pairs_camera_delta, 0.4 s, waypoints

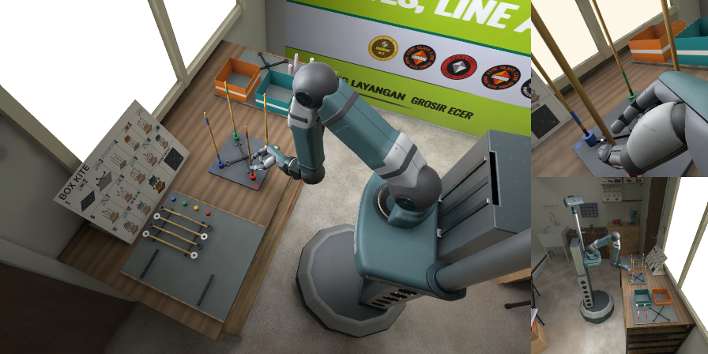R -45 -49 1109, -86 33 39, -9 -85 51, 7, tips 15 30 124, 15 64 125, 6 42 71. Base. Camera 1076, -3 -48 -88

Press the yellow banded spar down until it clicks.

position x=+30 y=-38 z=-20 rotation rx=+1.0 ry=+5.4 rz=+0.4 thumb thumb_x=+0 thumb_y=+0 thumb_z=+0 index index_x=+0 index_y=+0 index_z=+0 middle middle_x=+0 middle_y=+0 middle_z=+1 | base forward=+0 left=+0 turn_left=+0.0
